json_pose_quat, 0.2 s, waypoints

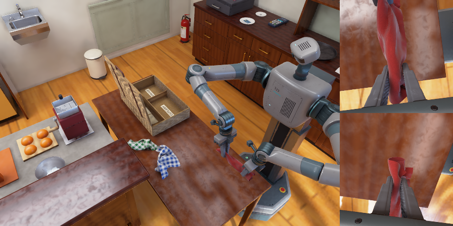R 532 -15 206, 0 17 -99, -100 -1 0, 16. L 526 139 207, 0 -21 -98, -100 0 0, 26. Base. Camera 1258 499 1403, -39 -58 -71, -82 57 -1
{"right": {"position": [0.532, -0.015, 0.206], "rotation": [0.059, -0.707, 0.702, 0.060], "gripper": 0.016}, "left": {"position": [0.526, 0.139, 0.207], "rotation": [0.074, 0.703, -0.703, 0.076], "gripper": 0.026}, "base": [0.000, 0.000, 0.000]}

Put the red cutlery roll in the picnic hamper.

{"right": {"position": [0.532, -0.014, 0.206], "gripper": 0.014}, "left": {"rotation": [0.073, 0.703, -0.704, 0.075], "gripper": 0.023}, "base": [0.000, -0.001, 0.000]}
